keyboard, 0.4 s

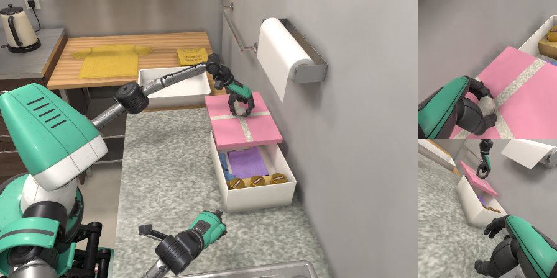R 2 770 522, 18 94 29, 48 -34 81, 54, tips 15 12 124, 24 81 126, 7 81 125, -10 40 66, -21 39 60. L 123 729 1035, 0 100 0, -100 0 3, 24, tips 15 -27 124, 24 -67 125, 6 -65 124, -10 -43 56, -22 -42 51. Base. Camera 890, 0 64 77, 100 0 0

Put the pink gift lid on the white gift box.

R> a4 w27 L> x15 B -1 -28 -0.1
